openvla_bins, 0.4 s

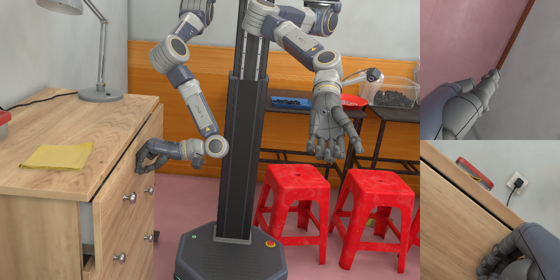R -206 83 1158, -70 65 30, -72 -67 -21, 0, tips 16 39 124, 23 49 125, 5 43 122, -10 41 61, -21 40 55. L 241 -10 800, -40 29 -87, -20 -95 -22, 0, tips 65 -96 79, 23 -80 105, 5 -84 111, -13 -78 106, -32 -69 91. Camera 1371, 6 -93 -36

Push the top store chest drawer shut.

108 126 129 128 128 128 0 128 128 128 128 128 128 128 128 128 128 128 128 128 128 128 130 128 128 128 128 128 0 128 128 128 128 128 128 128 128 128 128 128 128 128 128 128
